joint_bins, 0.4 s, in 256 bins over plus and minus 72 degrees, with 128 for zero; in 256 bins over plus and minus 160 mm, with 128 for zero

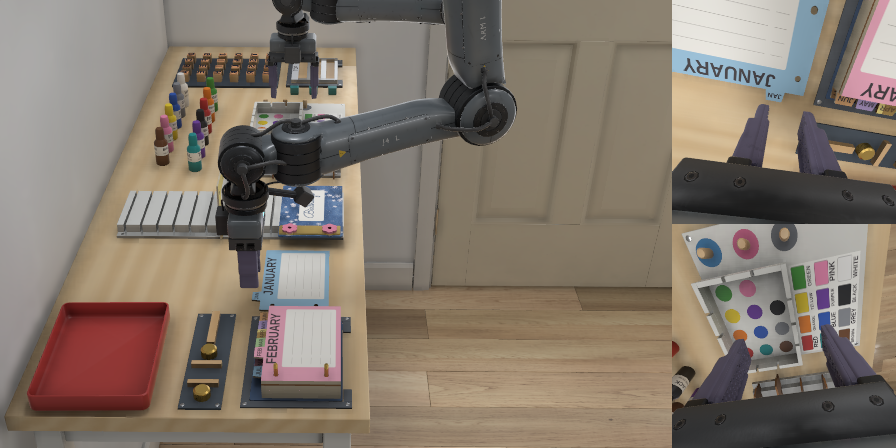R joints -22 -9 16 115 0 -93 -108, 289 -306 91, 0 4 -100, -100 0 0, 75. L joints -15 -5 17 105 -14 -89 -3, 327 321 60, 0 0 -100, -2 100 0, 33. Torso joints 678. Base. Camera 184 1458 872, 1 -84 -54, -100 -1 1

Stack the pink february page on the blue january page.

128 128 128 128 128 128 128 205 138 125 157 122 120 126 106 89 128 128 128 128
